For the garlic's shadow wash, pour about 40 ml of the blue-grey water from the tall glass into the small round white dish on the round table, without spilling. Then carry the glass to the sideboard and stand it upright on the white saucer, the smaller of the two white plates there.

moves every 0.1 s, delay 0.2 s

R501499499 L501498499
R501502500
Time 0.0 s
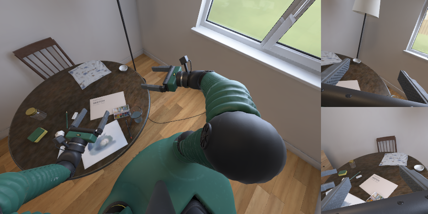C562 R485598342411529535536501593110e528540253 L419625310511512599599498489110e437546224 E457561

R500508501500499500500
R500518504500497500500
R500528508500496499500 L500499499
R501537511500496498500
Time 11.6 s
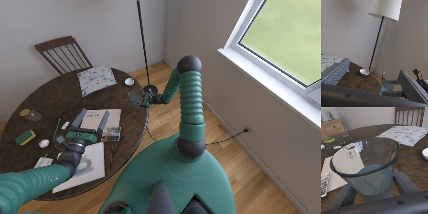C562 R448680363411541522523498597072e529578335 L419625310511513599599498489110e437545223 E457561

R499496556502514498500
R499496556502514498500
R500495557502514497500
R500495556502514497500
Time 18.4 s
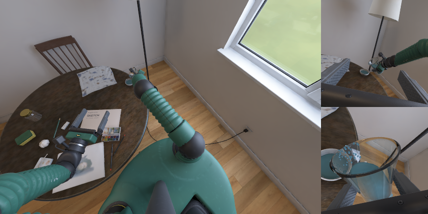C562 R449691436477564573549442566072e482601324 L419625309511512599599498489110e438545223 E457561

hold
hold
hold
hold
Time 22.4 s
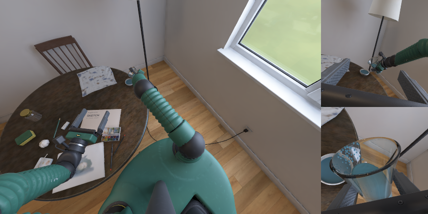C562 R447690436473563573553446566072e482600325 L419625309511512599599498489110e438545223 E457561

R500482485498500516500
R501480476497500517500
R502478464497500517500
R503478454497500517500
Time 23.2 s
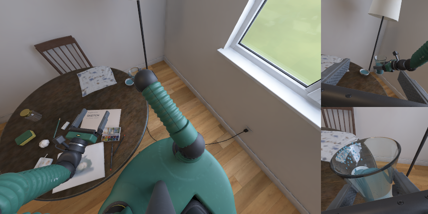C562 R448677418448551569570478568072e486581319 L419625309511512599599498489110e437545223 E457561

R498482443498487505500
R498482442498485504500
R497483442498484504500
R497483441498483503500
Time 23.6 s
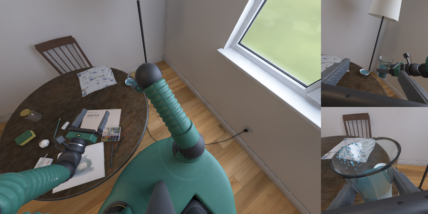C562 R448669393433544560563490577072e491570314 L419625310511512599599498489110e437545223 E457561

R498483441498483503500
R499482441499484503500
R498483442499484503500
R498483445498485503500
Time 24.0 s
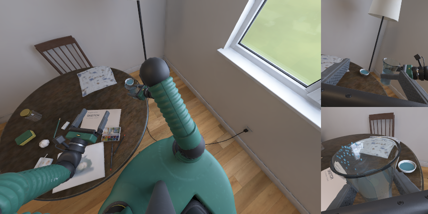C562 R447662369420542542544495590072e497561310 L419625310511512599599498489110e437545223 E457561

R499485452498487503500
R499488460499489502500
R500491471499491501500
R500494481499494501500
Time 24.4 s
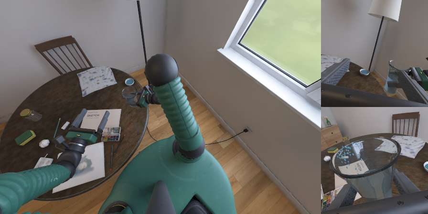C562 R447656349412540526528498596072e502555305 L419625310511512599599498489110e437545224 E457561

R500496490500497501500
hold
hold
hold
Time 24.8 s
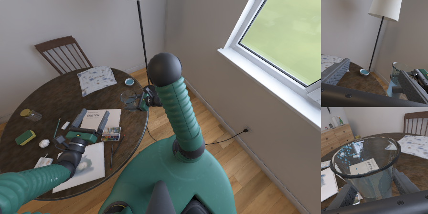C562 R446654339409538516517500598072e503554303 L419625310511512599599498489110e437545224 E457561

hold
hold
R501498499
hold
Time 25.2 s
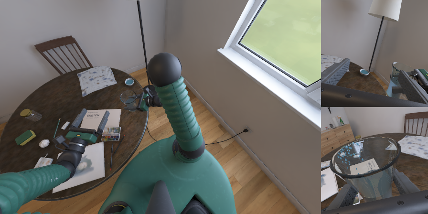C562 R446654339409538516517500599072e503554303 L419625310511512599599498489110e437545224 E457561

hold
hold
E507497
E529489
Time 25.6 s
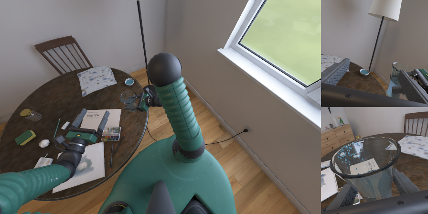C562 R446654339409538516517500599072e503554304 L419625310511512599599498489110e437545224 E457561

E560477
R500498499 E594464
E620454
E636448
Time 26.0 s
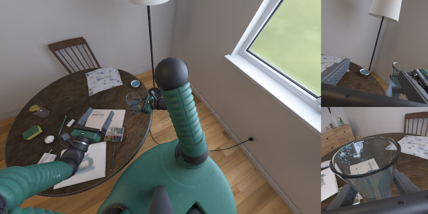C560 R454655342410538522523500597072e508554303 L424626314518512598598498483110e437546227 E461559

E638447
E626451
E602460
E567474
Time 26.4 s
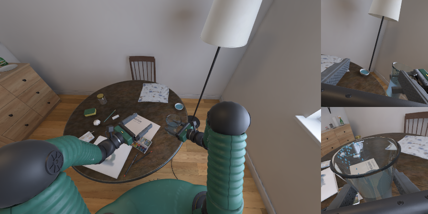C549 R515659347432538563568500573072e543559287 L476630338563512576577498436110e445550255 E490548

hold
hold
hold
hold
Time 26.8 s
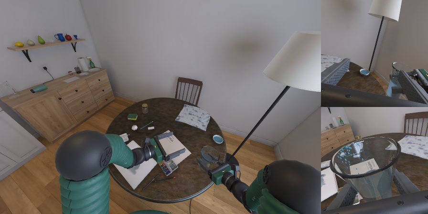C540 R565664328465538586593500538072e565563261 L526635336590512543543498410110e463555274 E515538

hold
hold
hold
B499503501
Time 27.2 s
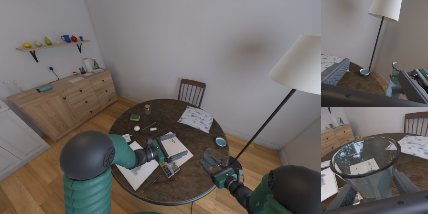C539 R567664327466538586593500536072e566563260 L528635335590512541542498409110e463555275 E516538

B497510503
B493521507
B490532510
B487542513
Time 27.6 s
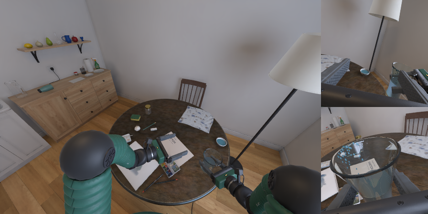C539 R566664327466538586593500536072e564563260 L527635335590513541542498409110e461555275 E516538

B484549516
B482555518
B481559519
B480561520
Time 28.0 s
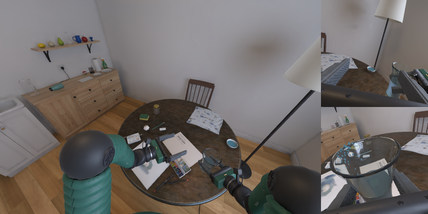C539 R565664327466538586593500537072e563563260 L526635335590513541542498409110e461555275 E516538

B479562520
B479561520
B481558519
B483553518
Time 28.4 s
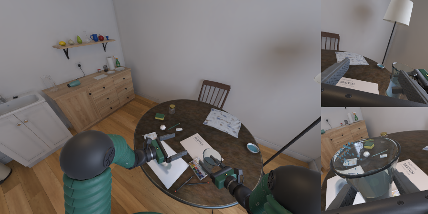C539 R566664327466538586593500536072e561563260 L527635335590512541542498409110e459555274 E516538

B485546515
B487538512
B491529510
B494519507
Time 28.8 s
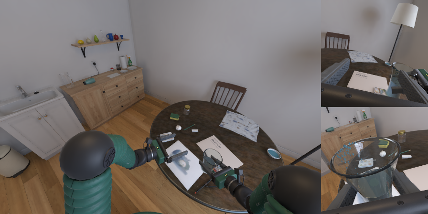C539 R568663327467538586593499536072e568563260 L529635335590512541542497409110e465555274 E516538

B498509503
B503506502
B509511504
B515520507
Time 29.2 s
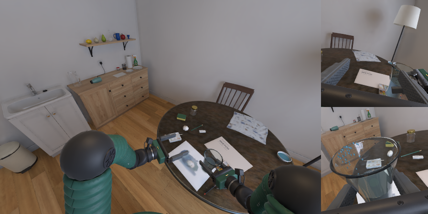C539 R569663327467538586593499536072e569564260 L530635335590512541542497409110e467555274 E516538

B521529510
B527537513
B532544516
B535548518
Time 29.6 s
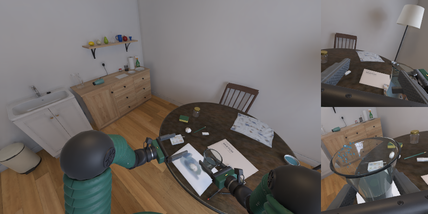C539 R565664328466537586593500536072e563564262 L527635336590513541542498409110e460555277 E516538

B537550519
B538552520
B539553520
B538551519
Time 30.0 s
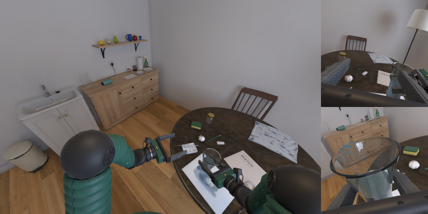C539 R566664327466538586593500536072e562563263 L527635336590512541542498409110e460555278 E516538

B535548518
B531544517
B527538514
B523530511
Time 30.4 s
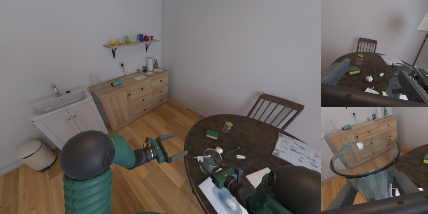C539 R567664326466538586593500536072e566563259 L528635335590512541542497409110e464555274 E516538

B517521508
B509513505
B504505503
B507503503
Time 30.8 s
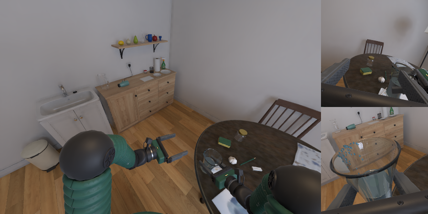C539 R568664326467538586593499536072e568563258 L529635334590512541542497409110e466555273 E516538

B516506505
B526512508
B535516512
B544520515
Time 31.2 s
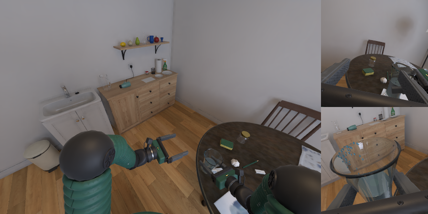C539 R567663328467537587593500536072e566564263 L528634336590512541542498409110e463555277 E516538

B551522517
B555524519
B558525520
B561526521
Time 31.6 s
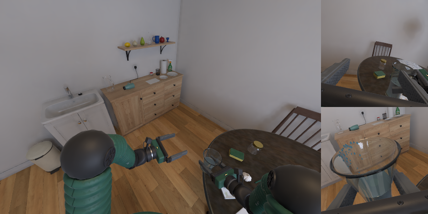C539 R566664327466538586593500536072e565564261 L527635336590512541542498409110e463555276 E516538

B561526521
B558526520
B554524518
B549521516
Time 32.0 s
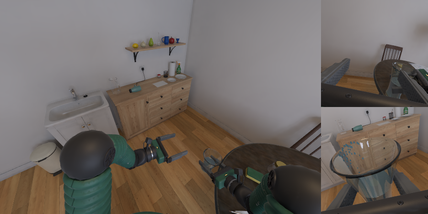C539 R566664327466538586593500536072e565563260 L527635335590513541542498409110e463555275 E516538

B541518514
B533515512
B524510509
B514506505
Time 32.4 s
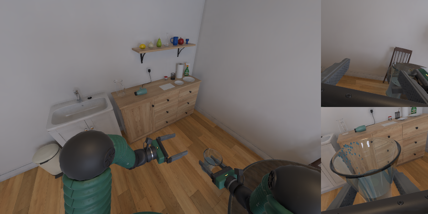C539 R567664326467538586593500536072e566563261 L528635335590512541542497409110e463555276 E516538

B506502502
B508500502
B518500505
B529501509
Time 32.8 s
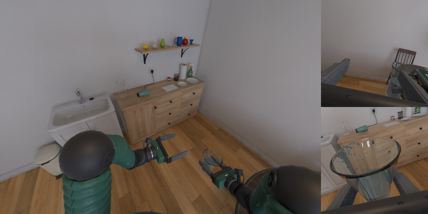C539 R567664326467538586593500536072e567563259 L528635334590512541542497409110e464555273 E516538

B539501512
B548501515
B555502517
B560502519
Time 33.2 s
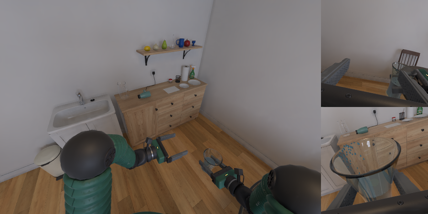C539 R567664327466538586593500536072e566564261 L528635336590512541542498409110e463555276 E516538

B564502520
B566502521
B566503521
B564502520
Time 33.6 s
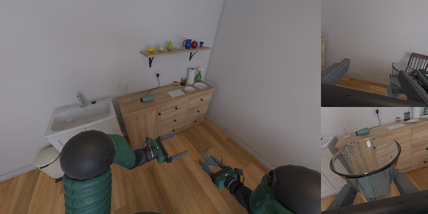C539 R567664327466538586593500536072e567564265 L528635336590512541542498409110e464555279 E516538

B559502518
B553502517
B546502515
B537501511
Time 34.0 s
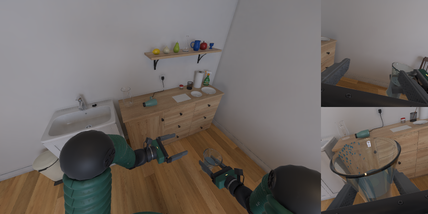C539 R567664327466538586593500536072e566563263 L528635335590513541542498409110e464555277 E516538

B527500508
L499497496 B516500505
B507500502
B507498502
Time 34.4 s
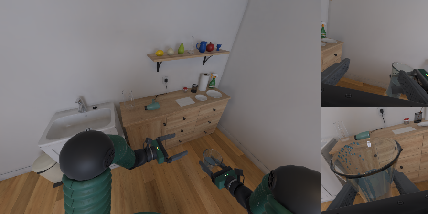C539 R567664326466538586593500536072e566563258 L528635334590513541542497409110e463555273 E516538

B516494505
B526490509
B536487512
B545485514
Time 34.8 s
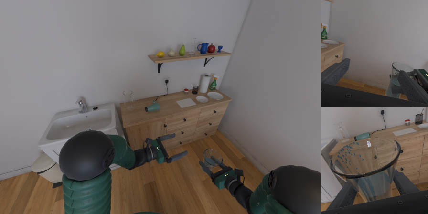C539 R567663328467538587593499536072e568564262 L528634336590512541542498409110e465555277 E516538

B552483516
B557481518
B560479519
B562479519
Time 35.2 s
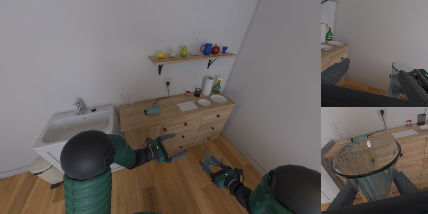C539 R567664327466538586593500536072e568564264 L528635336590512541542498409110e465555278 E516538

B563479519
B561480519
B557481518
B551483516
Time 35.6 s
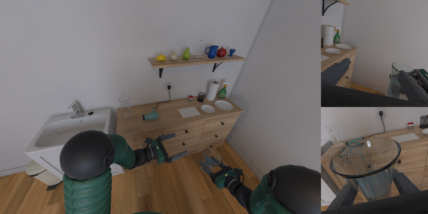C539 R567664327466538586593500536072e566564260 L528635335590513541542498409110e463555275 E516538

B544485514
B536488511
B526491508
B516494505
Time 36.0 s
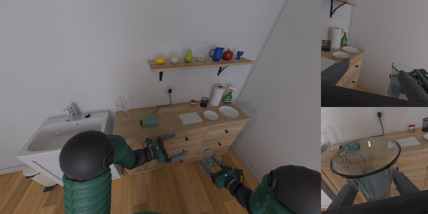C539 R566664326466538586593500536072e566563261 L527635335590513541542498409110e464555276 E516538

B507497503
B505495503
B510488505
B519480509
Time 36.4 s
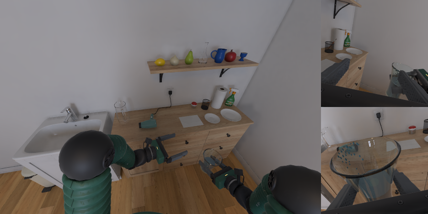C539 R566664326466538586593500537072e565563259 L527635335590513541542498409110e462555274 E516538

B526472512
B532465515
B538460518
B542457520
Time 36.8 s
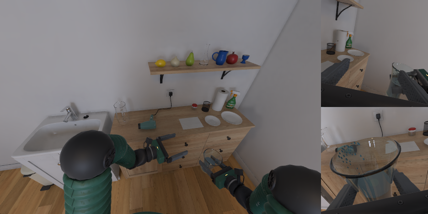C539 R568663327467538586593499536072e569564260 L529635335590512541542497409110e466555275 E516538

B544455521
B546454521
B546453521
B544455521
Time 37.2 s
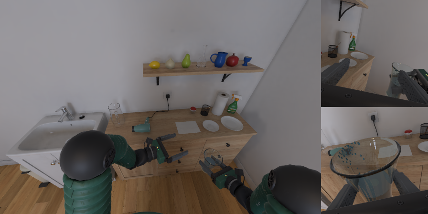C539 R567664327466538586593500536072e566564260 L528635335590512541542498409110e464555275 E516538

B541458520
B537462517
B531467514
B524474512
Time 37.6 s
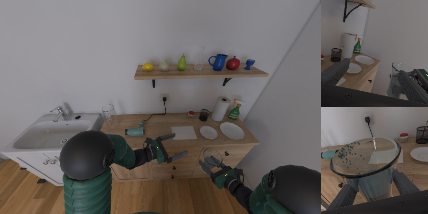C539 R566664327466538586593500536072e565563260 L527635335590513541542498409110e462555275 E516538

B517482509
B510490505
hold
hold
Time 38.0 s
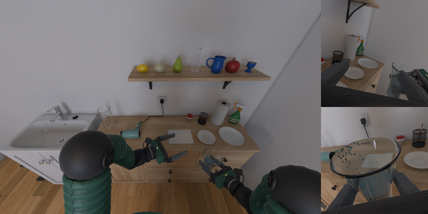C539 R565664327466538586593500536072e563563259 L526635335590513541542498409110e461555274 E516538

hold
hold
hold
R503499503 L501499499
